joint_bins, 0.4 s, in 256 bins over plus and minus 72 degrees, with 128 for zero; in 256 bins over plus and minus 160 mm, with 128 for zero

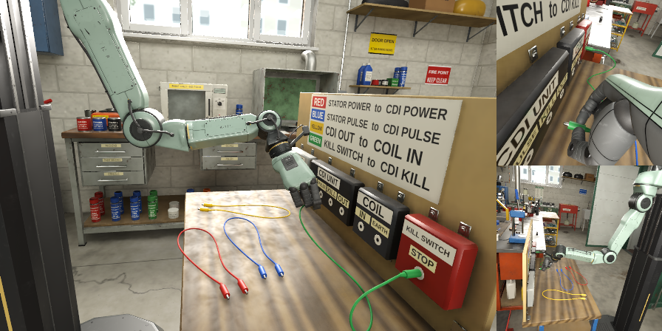R joints 5 14 84 -35 -77 99, 667 -157 96, 42 2 -91, -6 -100 -5, 0, tips 23 41 129, 25 66 131, 8 54 75, -14 52 67. Torso joints 757. Base. Camera 337 -809 395, 21 94 -26, 98 -20 4

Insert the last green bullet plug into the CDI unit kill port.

128 129 127 127 128 129 1 128 123 130 127 133 130 128 128 128 128 128 128 128 128 128 128
